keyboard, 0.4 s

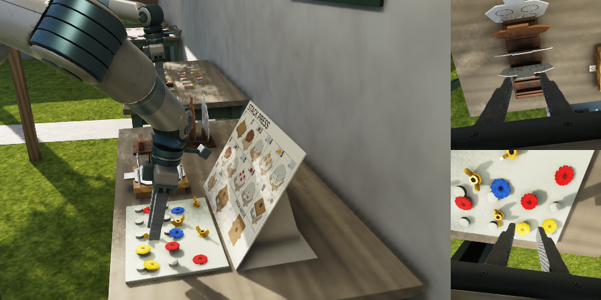R -175 524 831, -22 97 -7, 23 -2 -97, 40. L -236 368 1526, 8 100 1, 21 0 -98, 52. Base. Camera 596, -1 37 93, 100 2 0

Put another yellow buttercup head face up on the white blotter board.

R> d7 f6 s37 k1 j1
